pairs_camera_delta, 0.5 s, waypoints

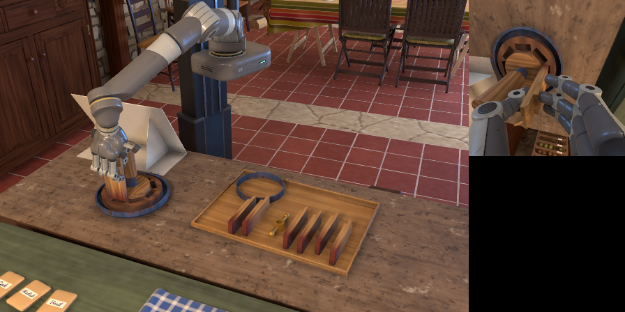R -388 51 1539, -8 73 68, -41 60 -69, 11, tips 0 -40 176, 30 4 174, 0 -6 165, -30 4 174. Base. Camera 957, -2 -87 -49

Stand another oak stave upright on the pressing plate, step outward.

position x=+1 y=+4 z=+1 rotation rx=+0.9 ry=-2.1 rz=+3.8 grip=-11 thumb thumb_x=+0 thumb_y=+15 thumb_z=-4 index index_x=+0 index_y=+1 index_z=+1 middle middle_x=+0 middle_y=-11 middle_z=-6 ring ring_x=+0 ring_y=+0 ring_z=+1 | base forward=+0 left=+0 turn_left=-0.1
